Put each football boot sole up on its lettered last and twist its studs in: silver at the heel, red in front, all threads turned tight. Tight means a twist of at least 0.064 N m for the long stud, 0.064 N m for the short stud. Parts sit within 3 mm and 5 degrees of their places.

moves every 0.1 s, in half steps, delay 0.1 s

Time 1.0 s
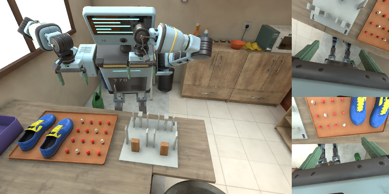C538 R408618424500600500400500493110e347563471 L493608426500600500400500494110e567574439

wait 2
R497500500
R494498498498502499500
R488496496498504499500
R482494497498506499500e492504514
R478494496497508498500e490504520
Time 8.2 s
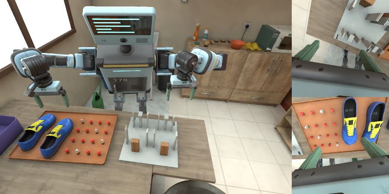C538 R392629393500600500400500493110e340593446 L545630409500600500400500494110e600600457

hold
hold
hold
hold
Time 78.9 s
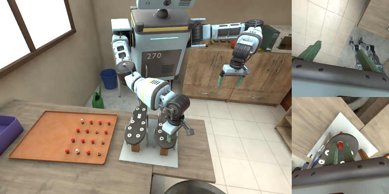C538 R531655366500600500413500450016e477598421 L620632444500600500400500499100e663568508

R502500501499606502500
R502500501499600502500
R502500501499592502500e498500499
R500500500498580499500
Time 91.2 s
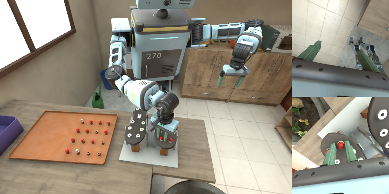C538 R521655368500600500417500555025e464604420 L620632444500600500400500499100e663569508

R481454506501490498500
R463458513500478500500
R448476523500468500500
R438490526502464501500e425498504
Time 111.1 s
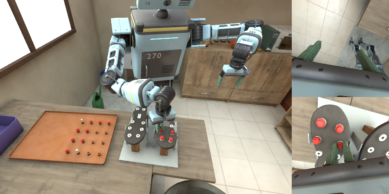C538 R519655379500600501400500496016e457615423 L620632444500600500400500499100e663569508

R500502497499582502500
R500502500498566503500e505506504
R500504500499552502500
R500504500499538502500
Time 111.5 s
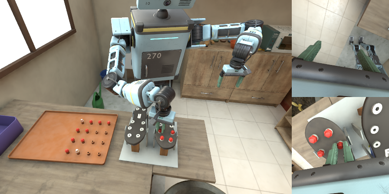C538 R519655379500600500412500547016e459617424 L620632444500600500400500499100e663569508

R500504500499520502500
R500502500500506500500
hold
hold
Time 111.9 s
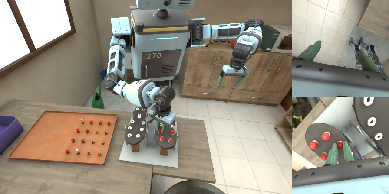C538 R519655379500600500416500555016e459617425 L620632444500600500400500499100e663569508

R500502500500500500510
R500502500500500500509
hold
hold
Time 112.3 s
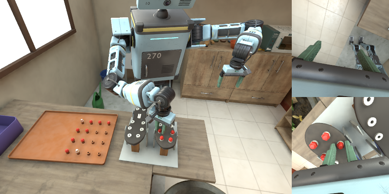C538 R519655379500600500416500555025e459617425 L620632444500600500400500499100e663569508

R496486502500498500500e494486495
R489462504500494500500e478466486
R470454510500486500500e454456485
R447468521500474500500e429460492
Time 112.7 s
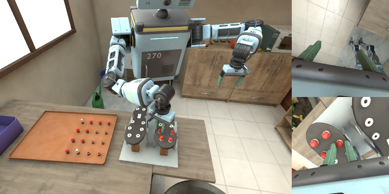C538 R517650380500600500414500552025e453612423 L620632444500600500400500499100e663569508

R435482527500466500500e414462501
R430492530503464500500e414468508
R429498532503464500500e418482516
R429500532503464500500
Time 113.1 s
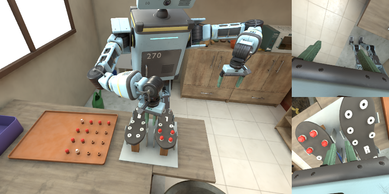C538 R501646387500600500403500525025e435605424 L620632444500600500400500499100e663569508

R428500533503464500500
R429498532503464500500
R429500532500464500500
R429500532500464500500
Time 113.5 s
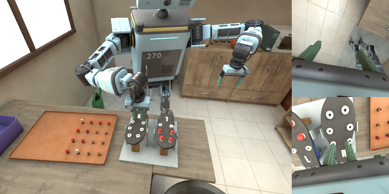C538 R485646394500600500400500498025e418604431 L620632444500600500400500499100e663569508

R429500532503464500500
R430500530503464500500
R429502532502466501500
R429506532500466500500
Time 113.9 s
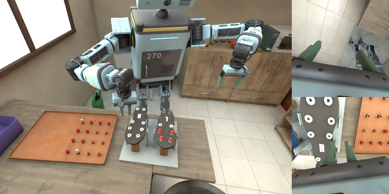C538 R471647400500600500404500473025e404601441 L620632444500600500400500499100e663569508

R429514532501464498500
R429520532503464500500
R429526532502464501500
R429530532500464500500
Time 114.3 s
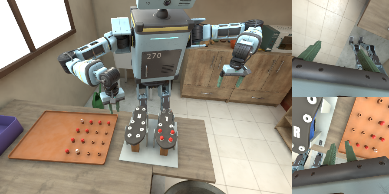C538 R455650408500600500414500448025e392597454 L620632444500600500400500499100e663569508

R429538532500466500500
R429546532502466501500
R435558531502466501500
R441574529500470500500
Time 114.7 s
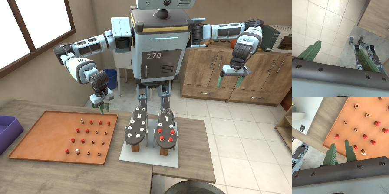C538 R440659414500600500431500427025e384592467 L620632444500600500400500499100e663569508

R450576523501476498500
R464564515500482500500
R477542510500488500500
R491518506
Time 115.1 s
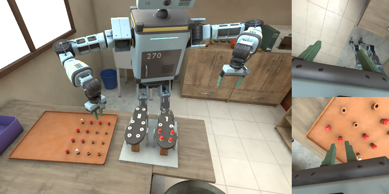C538 R430675419500600501445500416025e382592472 L620632444500600500400500499100e663569508

hold
hold
R502522501
R503542502
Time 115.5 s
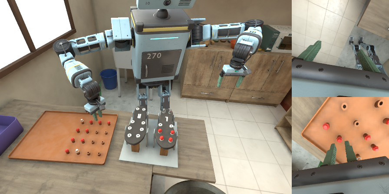C538 R430676419500600500445500416025e382592471 L620632444500600500400500499100e663569508

R503544502499500502500
R502534501
R502520501
hold
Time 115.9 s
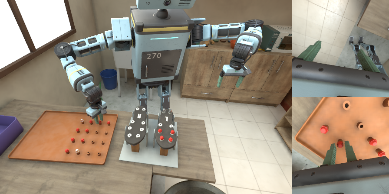C538 R430685419500600500445500416025e383596470 L620632444500600500400500499100e663569508

hold
R500500500500500500475
hold
hold
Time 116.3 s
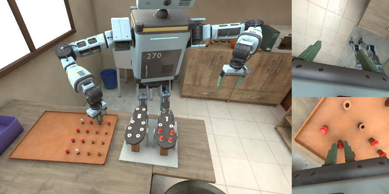C538 R430685419499600500445500416016e383596470 L620632444500600500400500499100e663569508

hold
R500494500
R504468498
R509440494500498500500
R522420491500490500500
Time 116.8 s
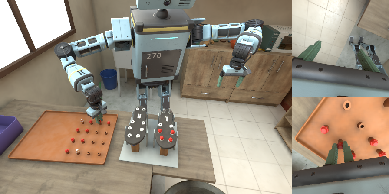C538 R431678419499600500446499416016e382594471 L620632444500600500400500499100e663569508

R536412489501484498500
R546412485503478500500
R555418483503474500500
R566436479500470500500
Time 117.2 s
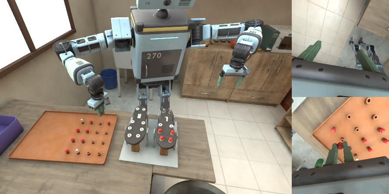C538 R439661417500600500458500409016e384593467 L620632444500600500400500499100e663569508

R572454477500468500500e534520441
R575466476500466500500
R575468473501464498500
R575474476501464498500
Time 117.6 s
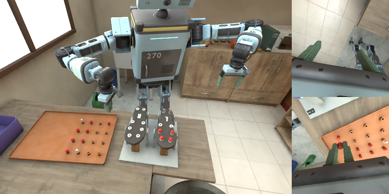C538 R457650411500600500486500401016e393598453 L620632444500600500400500499100e663568508

R575478476500466500500
R575488476500466500500
R575494476500466500500
R575498476500466500500
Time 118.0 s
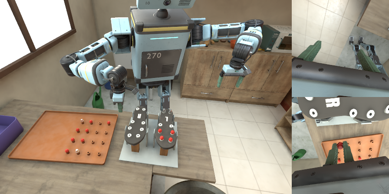C538 R471647407500600500509500400016e405602440 L620632444500600500400500499100e663568508

R575500476500464500500
R574502475500464500500
R574502475500466500500
R574500478500466500500
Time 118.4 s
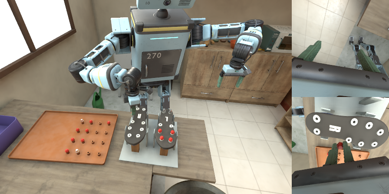C538 R490647400499600501539501408016e421605430 L620632444500600500400500499100e663568508

R574500478498466499500
R574500478498466499500e565492469
R575500476501464498500
R575500476501464498500
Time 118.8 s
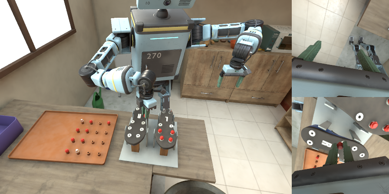C538 R507647395499600500562501422016e436604423 L620632444500600500400500499100e663569508

R572498477498468499500
R557498480498474499500
R540498487500480500500
R522500494500488500500
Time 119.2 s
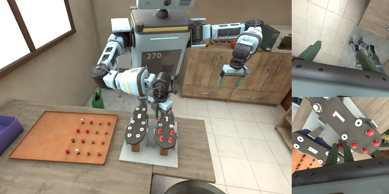C538 R519646391500600500576500435016e449602420 L620632444500600500400500499100e663569508

R510498497
hold
hold
hold
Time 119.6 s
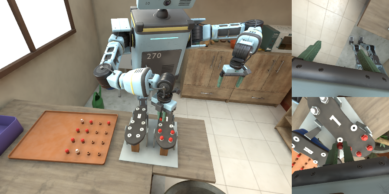C538 R521646391500600500578500438016e450602420 L620632444500600500400500499100e663569508

R497518500
R496534499
R497534500
R499526502
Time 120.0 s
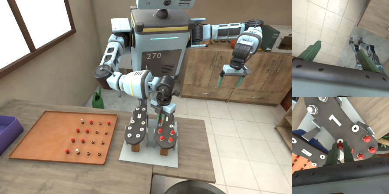C538 R520652391500600500578500438016e450605421 L620632444500600500400500499100e663569508

R500520500
R500518500500504500500
R500512500498530499500
R500504500498560499500
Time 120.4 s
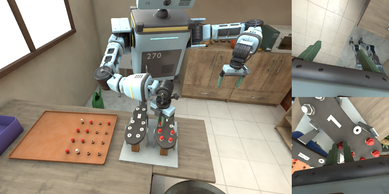C538 R520655391500600499572500430016e450607422 L620632444500600500400500499100e663569508

R500504500500586500500
R500504500499600502500e506510502
R500504500499606502500
R500502500500608500500
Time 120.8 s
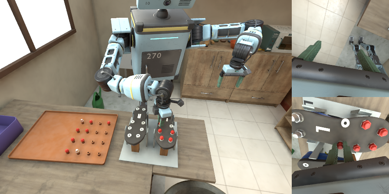C538 R520655391500600500509500400016e450609422 L620632444500600500400500499100e663569508

R500502500500608500500
R500502500497608500500
R500502500497610500500
R500502500499608502500e506514505
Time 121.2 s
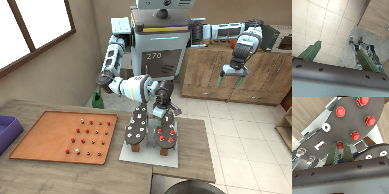C538 R520655391500600500433500426016e452614424 L620632444500600500400500499100e663569508

R500502500499608502500
R500502500497606500500
R500502500497600500500e497492498
R501502498499592502500e492474491
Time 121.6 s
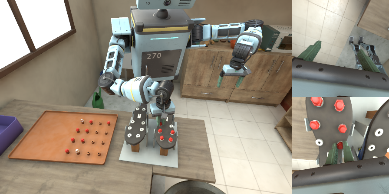C538 R520655391500600500400500497016e452615424 L620632444500600500400500499100e663569508

R498502499499580502500
R498502499497568500500
R500502500497552500500
R500502500500538500500
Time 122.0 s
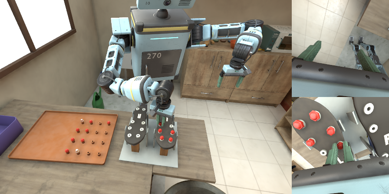C538 R520655391500600500413500550016e452615424 L620632444500600500400500499100e663569508

R500500500500520500500
hold
hold
R501502498500510500500e495484494
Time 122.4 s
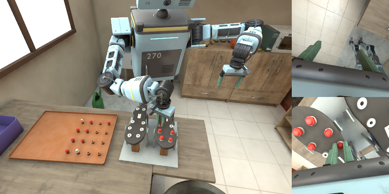C538 R520655391500600500416500554016e452616425 L620632444500600500400500499100e663569508

R501502498500520500500e494478491
R500500497499514502500
hold
hold
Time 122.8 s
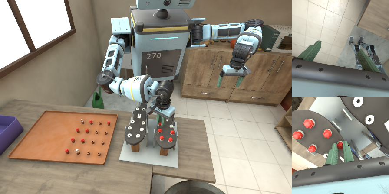C538 R520655391500600500421500561016e452613423 L620632444500600500400500499100e663569508

R498502499500502500500
hold
R498502499500500500510
R498500499500500500509
R501500498
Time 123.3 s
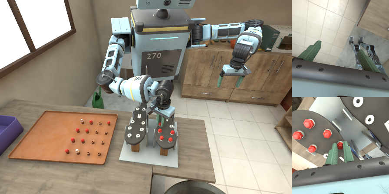C538 R520655391500600500421500562025e451613424 L620632444500600500400500499100e663569508

hold
R499496502
R493476502499496502500e490480493
R485456504500492500500e478458489
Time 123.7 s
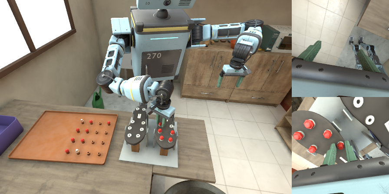C538 R519653391500600500421500561025e451612423 L620632444500600500400500499100e663569508

R469460512500480500500e462464494
R452476517500470500500
R444492521503466500500
R444494521503464500500
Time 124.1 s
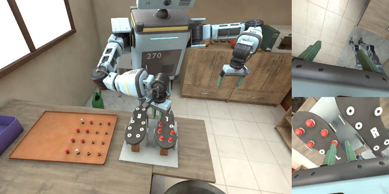C538 R512647393500600499412500547025e440607423 L620632444500600500400500499100e663569508

R444500521502464501500
R444500521500464500500
R444500521501464498500
R442500521503464500500
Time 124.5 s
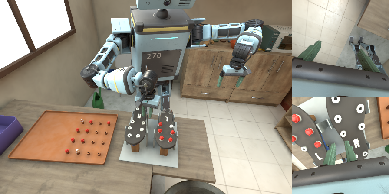C538 R498647399500600499401500517025e427606427 L620632444500600500400500499100e663569508

R442500521502466501500
R444500521500466500500
R444500521500464500500
R443500520502464501500
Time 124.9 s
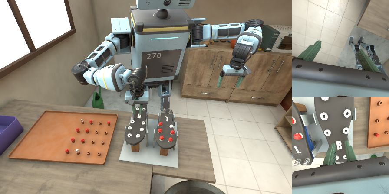C538 R487647403500600499400500493025e415604434 L620632444500600500400500499100e663569508

R443500520502464501500
R444500521503466500500
R444500521503466500500
R444502521500464500500
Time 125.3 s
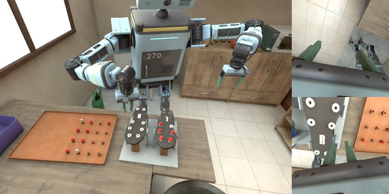C538 R474647407500600500406500467025e404602442 L620632444500600500400500499100e663569508

R443506523500464500500
R442510521500464500500
R443516520502464501500
R444524521502466501500
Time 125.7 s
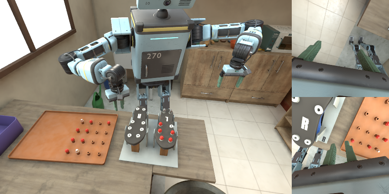C538 R461649412500600499419500442025e394598452 L620632444500600500400500499100e663569508

R444544521500468500500
R447568521501468498500
R455584517500472500500
R463590513500478500500
